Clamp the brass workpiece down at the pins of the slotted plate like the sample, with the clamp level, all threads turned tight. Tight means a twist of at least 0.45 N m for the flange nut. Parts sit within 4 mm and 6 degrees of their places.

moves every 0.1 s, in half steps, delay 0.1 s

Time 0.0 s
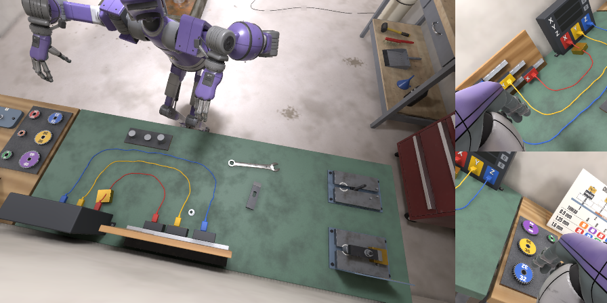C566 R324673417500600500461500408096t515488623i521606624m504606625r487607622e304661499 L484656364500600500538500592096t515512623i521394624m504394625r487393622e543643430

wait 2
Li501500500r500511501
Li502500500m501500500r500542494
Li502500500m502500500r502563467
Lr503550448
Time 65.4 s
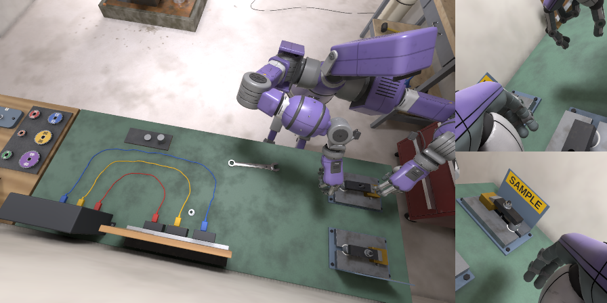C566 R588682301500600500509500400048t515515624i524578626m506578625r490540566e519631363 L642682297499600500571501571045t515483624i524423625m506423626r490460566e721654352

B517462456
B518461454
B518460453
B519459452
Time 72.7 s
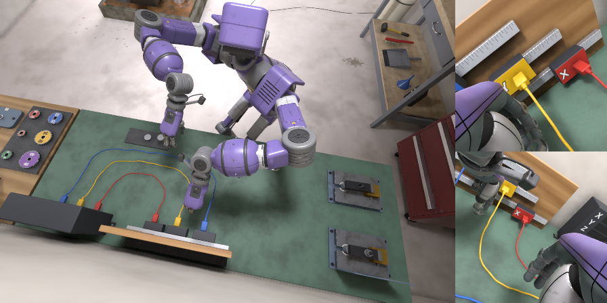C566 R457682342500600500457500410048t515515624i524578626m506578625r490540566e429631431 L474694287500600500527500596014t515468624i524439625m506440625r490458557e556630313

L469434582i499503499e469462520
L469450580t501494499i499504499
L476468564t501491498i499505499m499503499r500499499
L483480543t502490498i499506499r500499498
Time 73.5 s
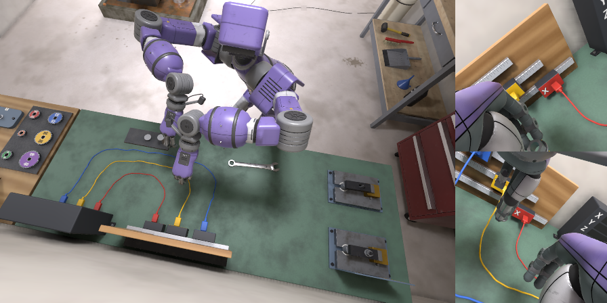C566 R457682342500600500457500410048t515515624i524578626m506578625r490540566e429631431 L467681306500600500527500596013t515467624i524439625m506441625r490457557e548621318

Lt501498499r500501503 B499501501
Lt501498500i499502500r500501504 B496504508
Lt501499500 B489511520
Lt501497499i499503499r500501502 B480518535
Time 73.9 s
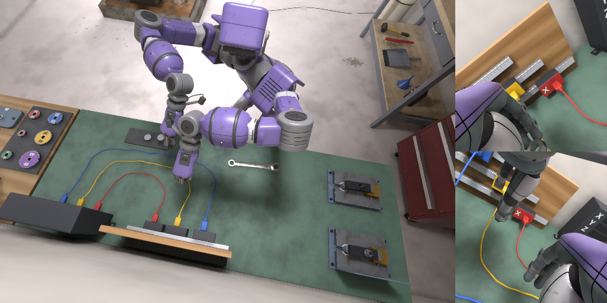C566 R460682340500600500459500409048t515515624i524578626m506578625r490540566e432631428 L472682304500600500525500597015t515469624i524439626m507440625r490459560e554621318

Lt500497499 B472525547
Li500502499r500500501 B467530557
Lt500496499i500503499r500500501 B465532561
Lt501494499i500504499r500499500 B465531561
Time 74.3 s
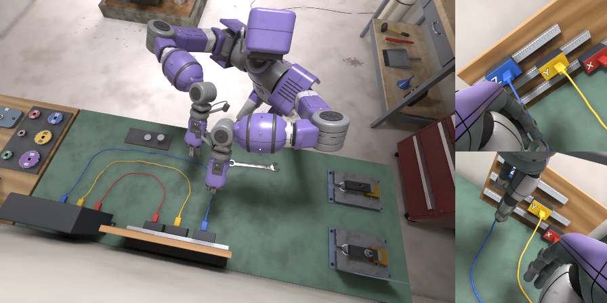C566 R489682330500600500471500404048t515515624i524578626m506578625r490540566e452631410 L505681295500600500512500599014t515469624i524439625m507440625r490459562e589621321

Lt501493499m499502500r500499498 B467529557
Lr500500497 B471525551
Lt501495499r500500498 B478520539
Lt501497499i499503499m500500499 B487512524
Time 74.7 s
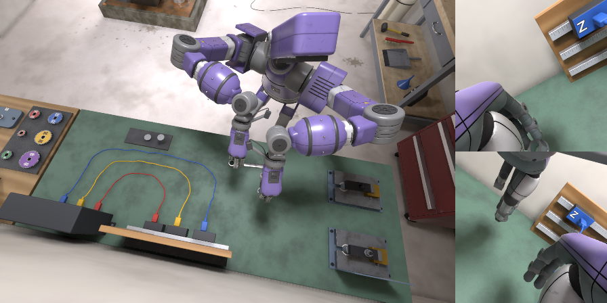C566 R527682322500600500488500401048t515515624i524578626m506578625r490540566e472631397 L549681291499600500495500600013t515468624i524439626m506441626r490459559e621621328

Lt501498499r500500501 B495505510
Lm501499500r500500502
L496502498500500498500t500498499i500502499
L500500500t500497499i499503499r500501502
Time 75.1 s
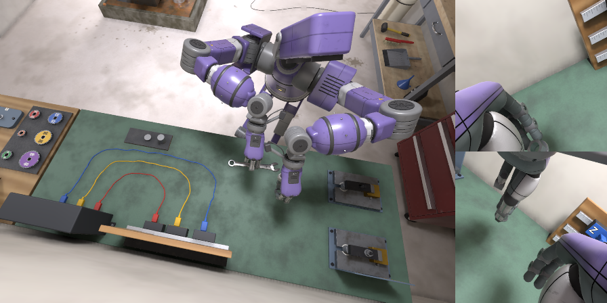C566 R530682322500600500489500401048t515515624i524578626m506578625r490540566e475631396 L552681291500600500494500600014t515469624i524439625m506440625r490459561e624621330

Lt501495499i499504499m500502500r500501500
Lt501492498i499505499m499503499r500500498
Lt502490498i499506499m499504499
Lt501492498r500499497
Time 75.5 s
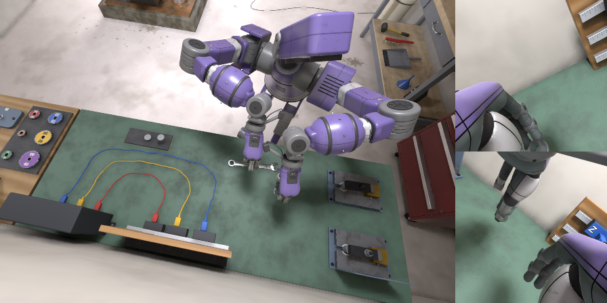C566 R530682322500600500489500401048t515515624i524578626m506578625r490540566e475631396 L552681291500600500494500600013t515468624i524439626m506441625r490459560e624621330

Lt501494498i499505498m500501499
Lt501496499i499504498
Lt501497500i500503499m500499500r500500501
L508500501500494500500r500500502
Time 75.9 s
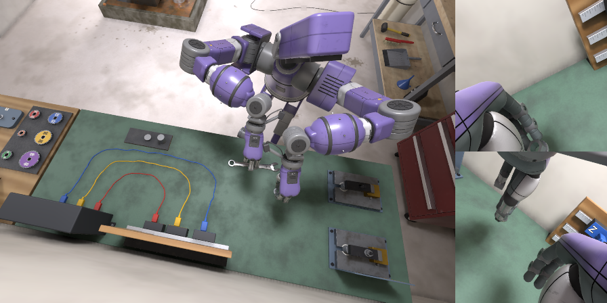C566 R530682322500600500489500401048t515515624i524578626m506578625r490540566e475631396 L552681291500600500494500600014t515468624i524439625m506441625r490458558e624621330

L522500503500484500500t501496499
L542502503500468500500t501497499m500501499
L563502506500454500500t500498499i499503499r500501501
L577502509500442500500m500501500r500501502
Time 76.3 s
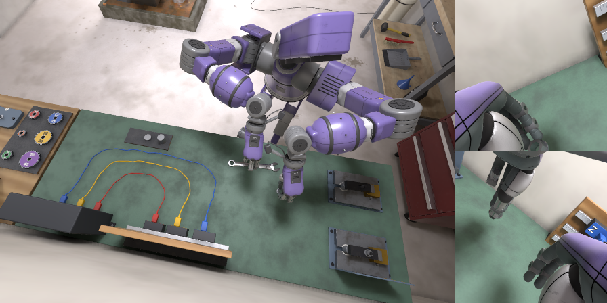C566 R530682322500600500489500401048t515515624i524578626m506578625r490540566e475631396 L558682291500600500478500598014t515468624i524439626m506440625r490458560e627620331

L585502508500436500500t501499500i499502500m500500501
L587502508500434498500t501497499i500502499r500500502
L591502508500432498500r500500501
L589502508500432500500m500501499e530510504
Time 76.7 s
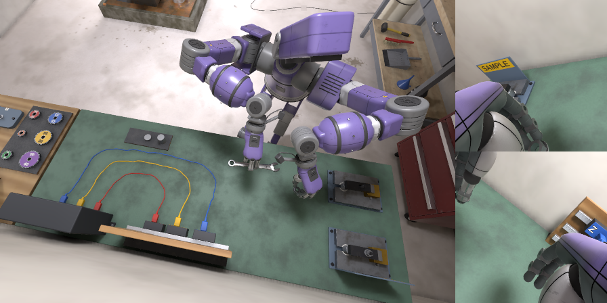C566 R530682322500600500489500401048t515515624i524578626m506578625r490540566e475631396 L575682293500600500438500578014t515469624i524439625m506440626r490459562e632620333

L589502510502432500500t500498500e530510506
L589502508502434498500t501495499i499504499m500502499r500500499e527496514
L587502508500434498500t501491498i499505499m500503499r500499498e522482523
L587502508500432498500r500500497e518472529
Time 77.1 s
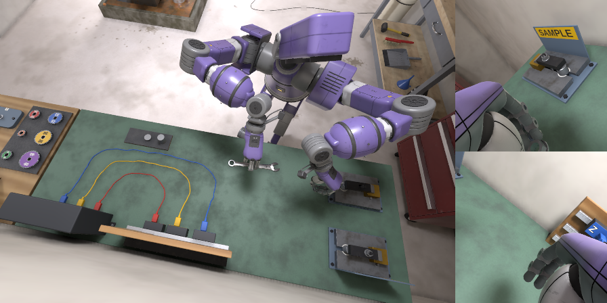C566 R530682322500600500489500401048t515515624i524578626m506578625r490540566e475631396 L594683295500600500409500541013t515468624i524439625m506441625r490459562e638620336

L589502508500432500500t501493498m500502499r500500497e518476527
L589502508500432500500t501495499i499504499m500501500r500499497e520478527
L589502508502434498500t501497499i499503499r500499499e516480525
L587502508502434498500t501498500m501500500r500500501e514484523
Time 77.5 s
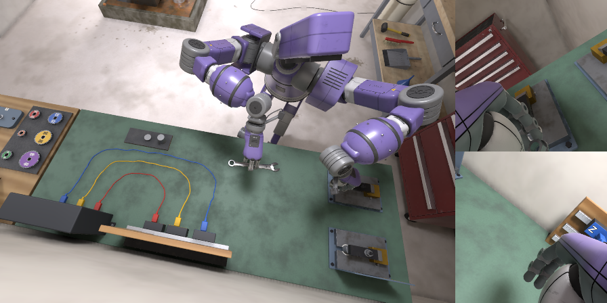C566 R530682322500600500489500401048t515515624i524578626m506578625r490540566e475631396 L612683297499600500400499493013t515468624i524439626m506441625r490458558e643615341

L587502508500434498500r500501503e514486523
L589504510500434500500t500498500i500502500m500499500r500501503e517492521
L589504510500434500500r500501503e513492517
L585512508500436498500t500498499e517502509
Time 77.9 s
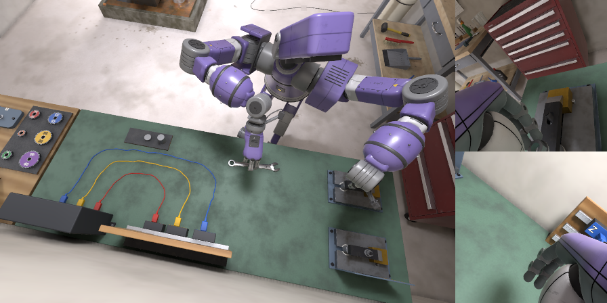C566 R530682322500600500489500401048t515515624i524578626m506578625r490540566e475631396 L630684299499600500414499449014t515469625i524439626m506440625r490459561e646613346

L581522507500440498500r500500502e510504503
L561534506502454498500e506508496
L536536504500472500500t500499500e503510492
L514528501r500500501
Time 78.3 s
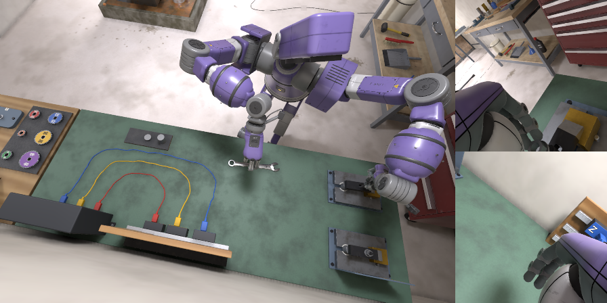C566 R530682322500600500489500401048t515515624i524578626m506578625r490540566e475631396 L645689301500600500440500420015t515469624i524439626m506440625r490459563e648615346

L504514500500498500500i500501499
hold
hold
Lr500500501
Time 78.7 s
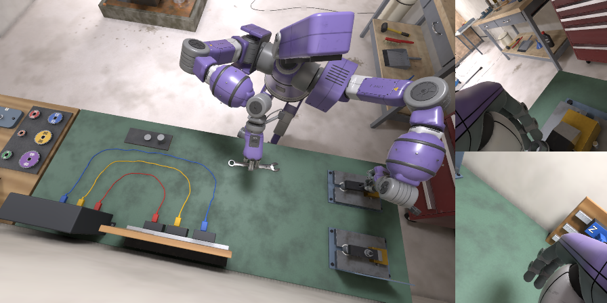C566 R530682322500600500489500401048t515515624i524578626m506578625r490540566e475631396 L646692301500600500442500419015t515469625i524439625m506440625r490459564e648615345

L498504504500500498500
L499508508
L499512508
L500514502
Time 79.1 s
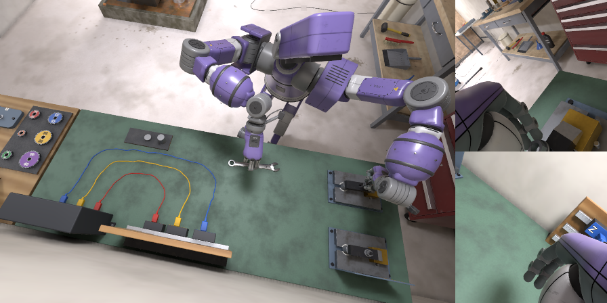C566 R530682322500600500489500401048t515515624i524578626m506578625r490540566e475631396 L645693302501600500442500419015t515469625i524439625m506440625r490459565e649615345

L500516500
L500518500
L500516500
L500512500
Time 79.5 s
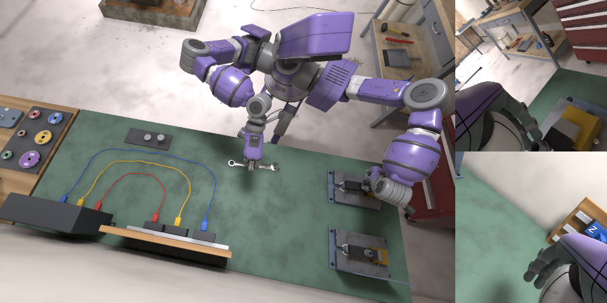C566 R530682322500600500489500401048t515515624i524578626m506578625r490540566e475631396 L645696302501600500442500419015t515469625i524439625m506440625r490459565e649617344

L500506500
hold
hold
Le494496500
Le482486499
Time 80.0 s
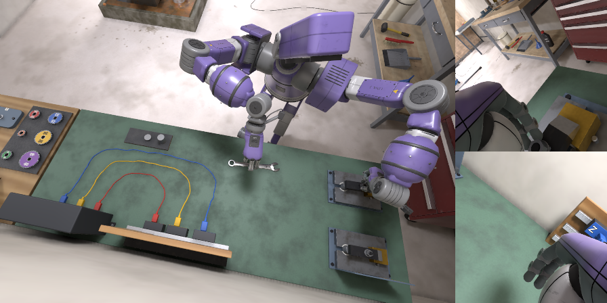C566 R530682322500600500489500401048t515515624i524578626m506578625r490540566e475631396 L645697302500600500442500419015t515470625i524439625m506440625r490459565e648617344

Le470480496
L500500500500504500500t501494498i499503499m500502499e472480500
L500502500500514500500t501487497i499506499m500505498r500500498e484486503
L502500502500530500500t502480493i498510497m500509496r500500497
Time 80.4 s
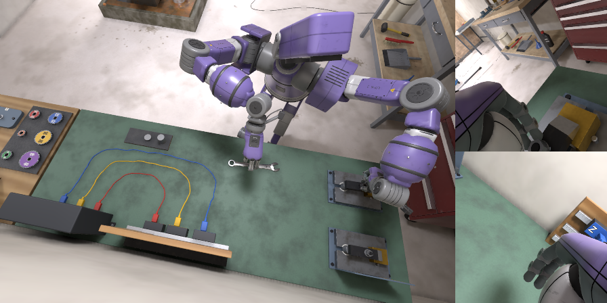C566 R530682322500600500489500401048t515515624i524578626m506578625r490540566e475631396 L645697302501600500440500420014t515469624i524439625m506441625r490459565e644613344

L502500502500548500500t502477492i498511496m499510495
L504500502500572500500t502478492r500500497e532496528
L504500500500596500500t503476491i498511496m499511495r500500497
L504500500500610500500t503475491i498512496e538480556
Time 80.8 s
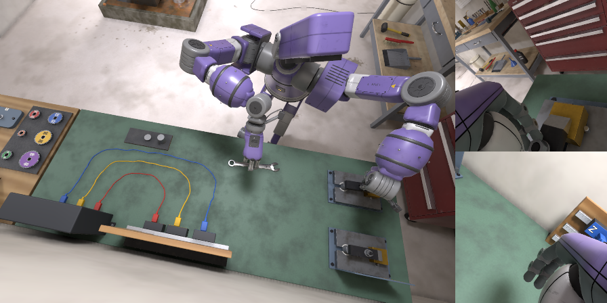C566 R530682322500600500489500401048t515515624i524578626m506578625r490540566e475631396 L646697302500600500413500450012t515468624i524441625m505442624r490459561e649611350

L504500500500616500500t503473489i498513495m500511495r500499497
L504500500500616500500
L504500498500616500500t503476491i498511496m501509496r500499498e554494585
L504500498500614500500t502479492m501508496r500499498
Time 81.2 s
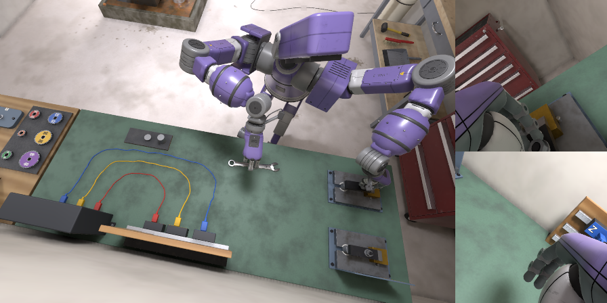C566 R530682322500600500489500401048t515515624i524578626m506578625r490540566e475631396 L646697302500600500409500540011t515467624i525441625m505443624r490458557e658608365

L504500496500616500500t502480493i497510497m500507497
L502502496500612500500t502482494i497509497m500506497r500499499e544512585
L500502498500602500500t501484495i498508497
L500502498502594500500t501486495m500505498
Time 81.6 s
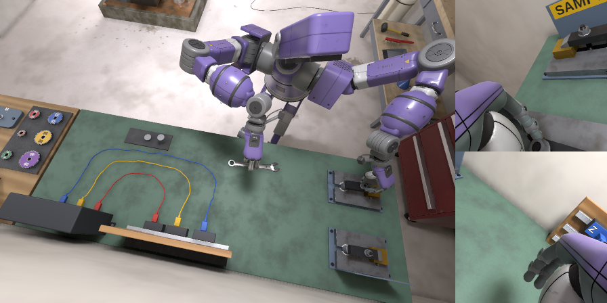C566 R530682322500600500489500401048t515515624i524578626m506578625r490540566e475631396 L647697301500600500456500590011t515467624i524440625m506442624r490457556e667610382

L498502498500580500500
L500502498500568500500t500484495i498510497m500507498
L500500498500560500500t501480493i497512496m500508497
L500500498500560500500t501479492i497513495m500509496
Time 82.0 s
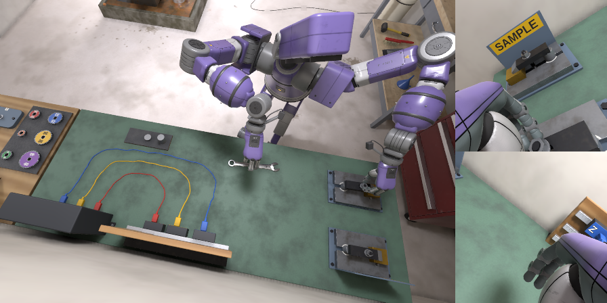C566 R530682322500600500489500401048t515515624i524578626m506578625r490540566e475631396 L647697301501600500509500600011t515467624i525440625m506442625r490457556e671613387

L500502498502568500500t501481493m500508496
L498502498502576500500t501484495i498511496m500506497
L498502498502586500500m500507497
L498502500500598498500t501481494i497512496
